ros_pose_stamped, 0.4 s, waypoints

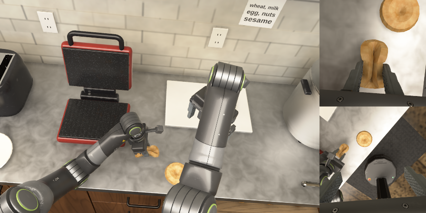R 609 76 466, 0 0 -100, 0 -100 0, 110. L 566 264 94, 22 -18 -96, -70 -71 -2, 33. Camera 197 -105 1137, 43 39 -81, 74 -67 8
right_pose: {position: {x: 0.6086, y: 0.0755, z: 0.4663}, orientation: {x: 1.000, y: 0.000, z: -0.002, w: 0.001}}
right_gripper: {position: 0.1100}
left_pose: {position: {x: 0.5656, y: 0.2644, z: 0.0942}, orientation: {x: 0.915, y: -0.377, z: 0.138, w: 0.044}}
left_gripper: {position: 0.0332}

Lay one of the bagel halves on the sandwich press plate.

right_pose: {position: {x: 0.6089, y: 0.0752, z: 0.4660}, orientation: {x: 1.000, y: 0.000, z: -0.002, w: 0.001}}
left_pose: {position: {x: 0.5643, y: 0.2688, z: 0.1137}, orientation: {x: 0.913, y: -0.375, z: 0.153, w: 0.055}}
left_gripper: {position: 0.0328}
